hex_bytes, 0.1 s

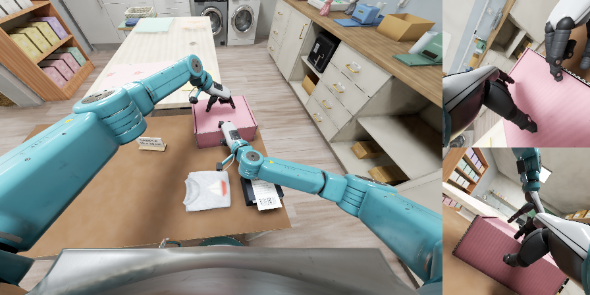R -1 464 404, -31 75 59, -13 -64 75, 28, tips 15 17 124, 15 76 126, 6 44 75. L -1 428 519, -2 98 21, -99 1 -16, 72, tips 16 12 123, 15 -106 124, 6 -44 74. Base. Head 0 54. Camera 1364, 0 81 58, 100 0 0

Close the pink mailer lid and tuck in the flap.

8058077ED800800800B74800800800800800800800800800805800818800800800426800800800800800800800800800800800800800800
